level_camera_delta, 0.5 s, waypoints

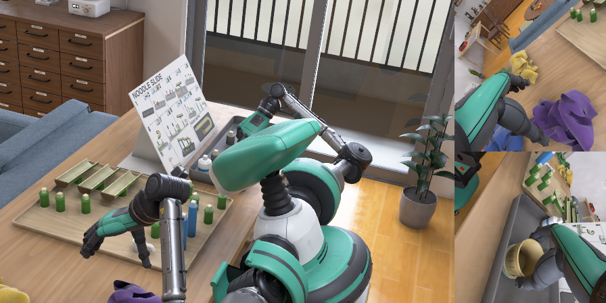R 144 924 1728, -20 97 14, -57 0 -82, 67, tips 14 4 124, 24 86 125, 6 86 125, -10 42 56, -22 42 51. L -151 769 962, 0 100 0, 94 0 -33, 96, tips 15 12 123, 21 -106 124, 4 -106 125, -13 -107 122, -28 -104 102. Base. Camera 975, 4 47 88, 100 -9 0

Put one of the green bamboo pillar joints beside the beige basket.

R500486500501500500521t500492500i500512500m500512500r500499506l501497508 L500500500 B500501500
